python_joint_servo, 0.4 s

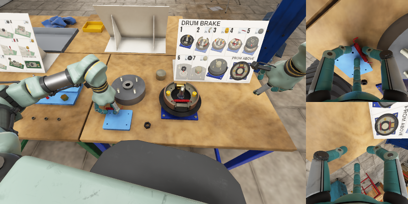R joints 108 56 -111 111 -131 84 -104, 552 -325 165, 41 -9 -91, 66 -65 36, 56, tips 0 -36 146, 31 18 147, -31 18 147. L joints 50 57 -58 123 -151 122 27, 391 285 29, 0 0 -100, 98 18 0, 31, tips 0 23 147, 20 -11 147, -20 -12 147. Torso joints 399. Base. Head 13 54. Camera 97 16 564, 57 13 -81, 22 -97 0
right.servo_j([1.879, 0.979, -1.936, 1.936, -2.288, 1.473, -1.813])
right.gripper.move(0.056)
right.move_thumb(0.000, -0.036, 0.146)
right.move_index(0.031, 0.018, 0.147)
right.move_middle(-0.031, 0.018, 0.147)
left.servo_j([0.879, 0.988, -1.015, 2.150, -2.639, 2.135, 0.470])
left.gripper.move(0.031)
left.move_thumb(0.000, 0.023, 0.147)
left.move_index(0.020, -0.011, 0.147)
left.move_middle(-0.020, -0.012, 0.147)
torso.move(0.399)
base.move(0.000, 0.000, 0.000)
head.move(0.224, 0.939)

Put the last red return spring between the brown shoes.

right.gripper.move(0.055)
left.servo_j([0.884, 0.977, -1.022, 2.166, -2.647, 2.148, 0.488])
left.gripper.move(0.030)
